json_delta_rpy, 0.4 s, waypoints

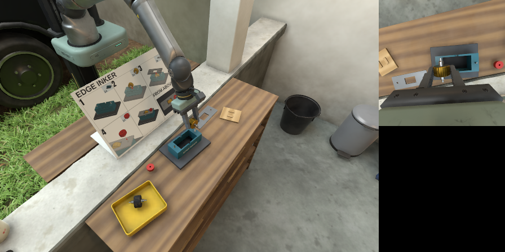R 751 -54 115, 27 -4 -96, -13 -99 0, 39. Base. Camera 1079 -508 732, -40 53 -75, 80 60 0

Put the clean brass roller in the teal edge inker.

{"arm": {"position": {"x": -0.6, "y": 0.7, "z": 1.0}, "rotation": {"roll": 0.0, "pitch": -0.1, "yaw": 0.0}, "grip": 0.27}, "base": {"forward": 0.0, "left": -50.6, "turn_left": 0.0}}
